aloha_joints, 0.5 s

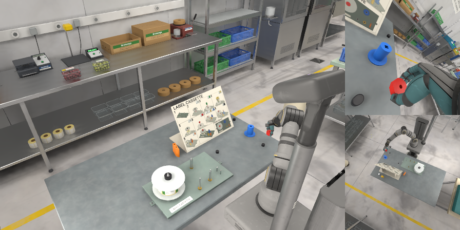R joints 61 43 7 85 24 19 -41, 412 -444 67, 0 0 -100, 80 -60 0, 33, tips 13 15 104, 17 61 105, 3 61 105. Torso joints 579. Base. Camera -305 752 1062, 70 -46 -55, -57 -82 -4
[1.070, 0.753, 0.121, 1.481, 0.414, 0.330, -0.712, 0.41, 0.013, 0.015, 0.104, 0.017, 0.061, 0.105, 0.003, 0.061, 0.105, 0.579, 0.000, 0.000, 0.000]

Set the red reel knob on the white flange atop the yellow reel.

[1.054, 0.565, 0.284, 1.762, 0.419, 0.260, -0.807, 0.23, 0.014, 0.033, 0.100, 0.017, 0.048, 0.102, 0.003, 0.053, 0.103, 0.579, 0.000, 0.000, 0.000]
